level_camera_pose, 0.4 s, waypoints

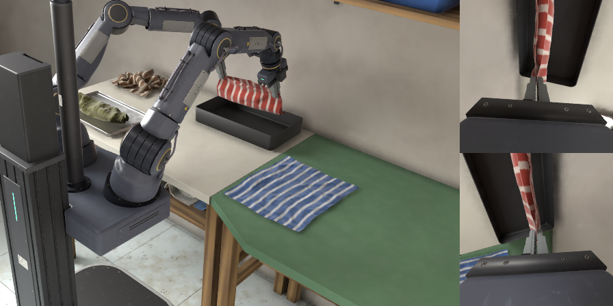R 209 745 1783, 24 93 29, 59 -38 72, 3. L 21 743 1924, 24 93 29, -59 38 -72, 3. Base. Camera 919, 3 49 87, 100 -7 0
R552686696524593529559462572003 L505686731524593529441538428003 B500500500

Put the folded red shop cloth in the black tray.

R555687699526591532558459571000 L508687734525591531442540429000
